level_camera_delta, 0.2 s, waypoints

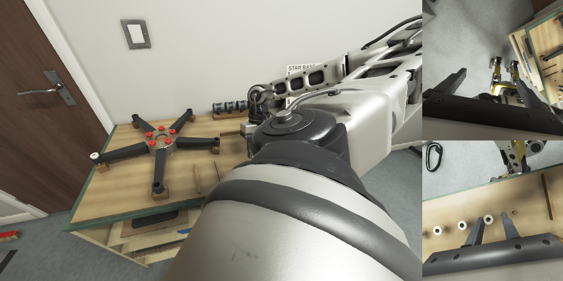R 166 382 352, 7 94 -33, -98 0 -19, 38. L -338 -35 -159, 0 100 0, 50 0 87, 110. Base. Head -60 42. Camera 450, 0 67 74, 100 0 0

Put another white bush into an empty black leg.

R512505501500499500500 L500500500 B500500500 E500500
